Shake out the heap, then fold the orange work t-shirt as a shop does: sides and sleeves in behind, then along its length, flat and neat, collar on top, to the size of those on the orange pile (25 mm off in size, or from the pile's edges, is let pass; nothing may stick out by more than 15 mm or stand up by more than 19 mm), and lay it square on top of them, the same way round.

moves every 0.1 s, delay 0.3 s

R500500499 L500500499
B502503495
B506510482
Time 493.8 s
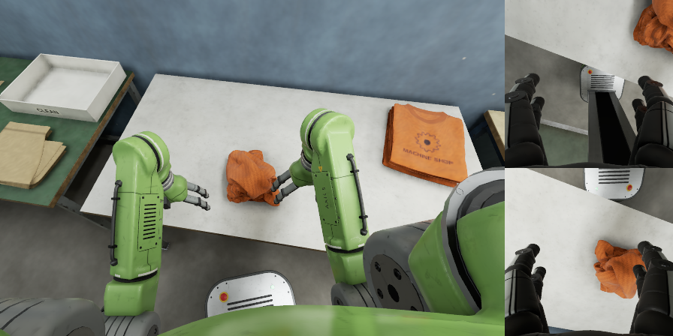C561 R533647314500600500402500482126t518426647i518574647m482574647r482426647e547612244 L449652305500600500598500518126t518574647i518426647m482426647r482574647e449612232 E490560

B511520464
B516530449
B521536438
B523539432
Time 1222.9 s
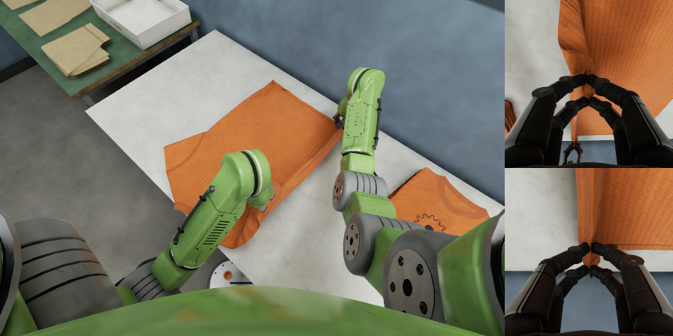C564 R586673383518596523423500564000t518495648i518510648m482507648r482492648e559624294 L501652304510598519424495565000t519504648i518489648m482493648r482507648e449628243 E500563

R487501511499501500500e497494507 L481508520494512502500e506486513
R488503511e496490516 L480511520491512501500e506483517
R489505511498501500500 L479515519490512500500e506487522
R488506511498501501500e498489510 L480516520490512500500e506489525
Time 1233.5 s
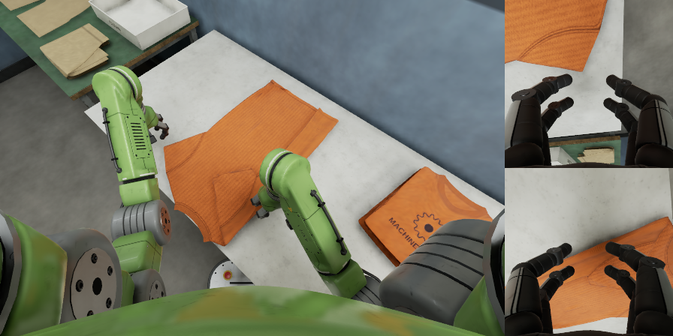C564 R514659299500600508407503463044t518470647i518530647m482530646r482470647e553629236 L417655354487598516418498443044t519530646i518470646m482470646r482530646e442622275 E500563

B500532466
B501536461
B501540455
B501544451
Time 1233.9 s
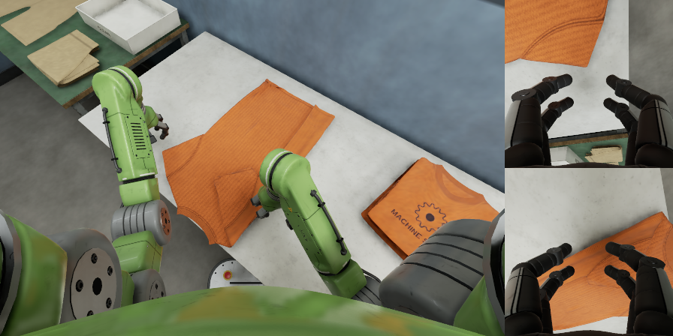C564 R514659299500600508407503463044t518470647i518530647m482530646r482470647e553629236 L417655354487598516418498443044t519530646i518470646m482470646r482530646e442622275 E500563

B501549447
B502553443
B502556439
B502559436
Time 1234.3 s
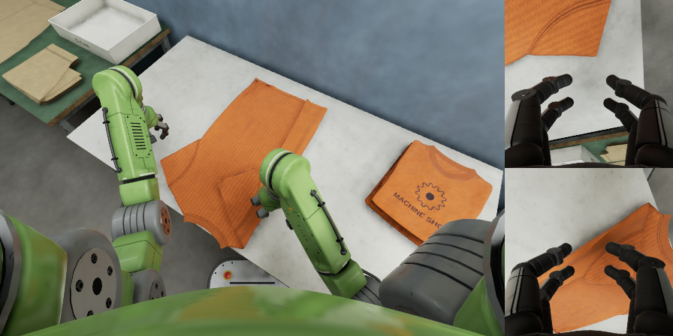C564 R514659299500600508407503463044t518470647i518530647m482530646r482470647e553629236 L417655354487598516418498443044t519530646i518470646m482470646r482530646e442622275 E500563

B503561433
B503564430
B503566428
B503568426
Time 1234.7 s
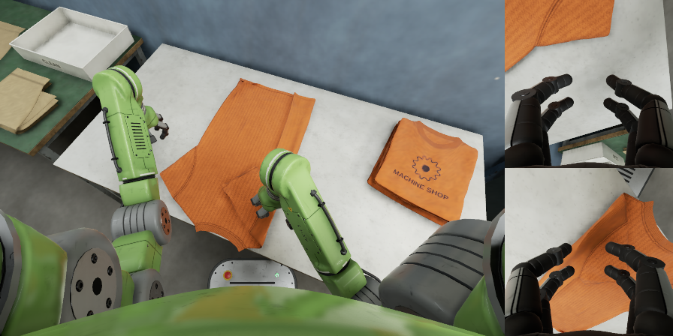C564 R515659299500600509407503463044t518470647i518530647m482530646r482470647e554629237 L417655355487598516418498443044t519530646i518470646m482470646r482530646e442622275 E500563

B504568425
B504569424
B504570423
B503571423
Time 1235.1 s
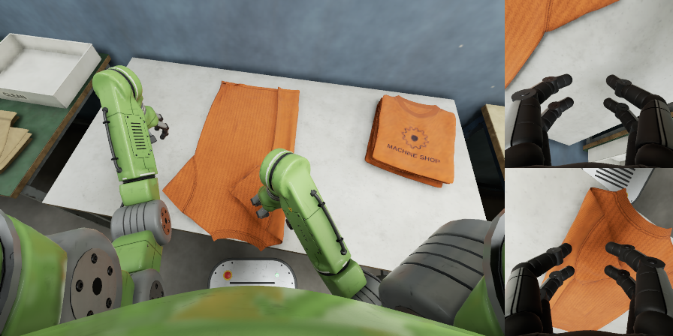C564 R515659299500600509407503463044t518470647i518530647m482530646r482470647e553629237 L417655355487598516418498443044t519530646i518470646m482470646r482530646e442622275 E500563

B503570423
B504569424
B504569425
B503567427
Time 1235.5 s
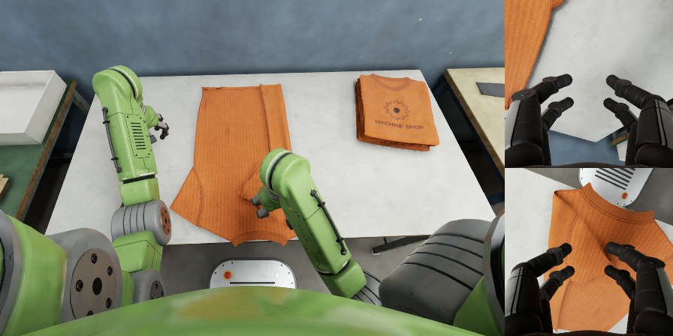C564 R515659299500600509407503463044t518470647i518530647m482530646r482470647e554629237 L417655355487598516418498443044t519530646i518470646m482470646r482530646e442622275 E500563

B503565429
B503563431
B503561433
B502558436
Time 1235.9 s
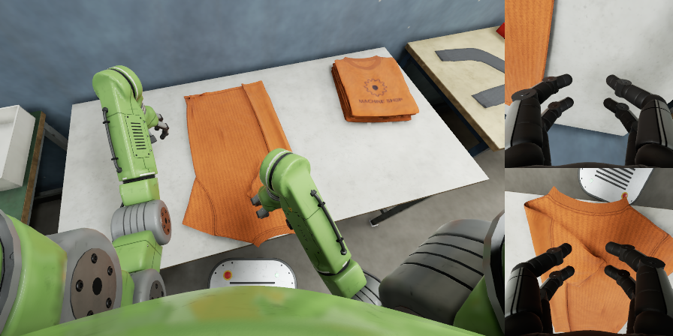C564 R515659299500600509407504463044t518470647i518530647m482530646r482470647e554629237 L417655355487598516418498443044t519530646i518470646m482470646r482530646e443622275 E500563

B502555440
B501552444
B501548448
B501544452
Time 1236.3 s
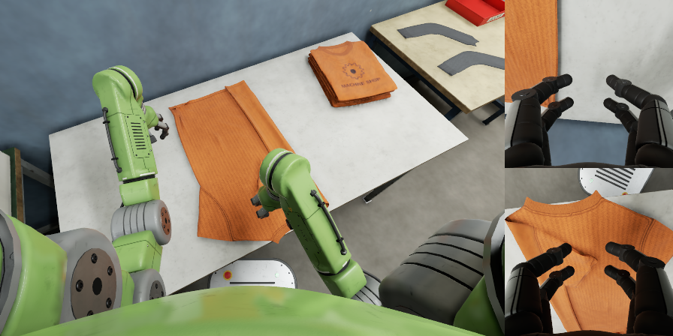C564 R515659299500600509407504463044t518470647i518530647m482530646r482470647e554629237 L417655355487598516418498443044t519530646i518470646m482470646r482530646e443622275 E500563

B501540456
B501536461
B501531466
B500526472
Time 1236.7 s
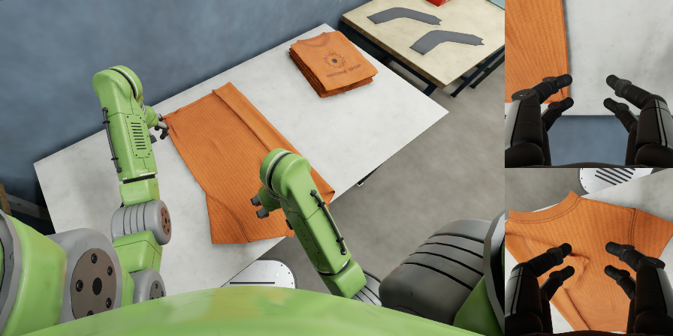C564 R515659299501600508407504463044t518470647i518530647m482530646r482470647e554629237 L418655355487598516418498443044t519530646i518470646m482470646r482530646e443622275 E500563

B500521477
B500516482
B500511487
hold
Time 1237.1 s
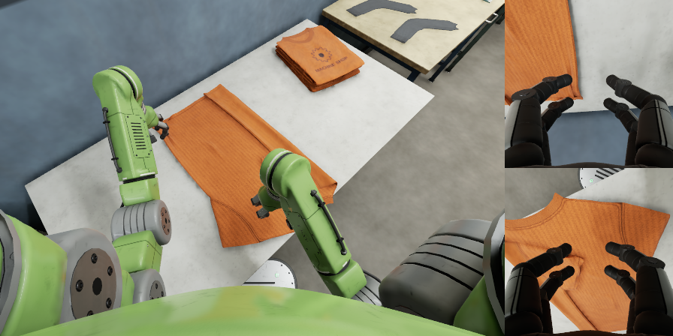C564 R515659299501600508407504463044t518470647i518530647m482530646r482470647e555629236 L418655354487598516418498443044t519530646i518470646m482470646r482530646e443622275 E500563

hold
hold
hold
hold
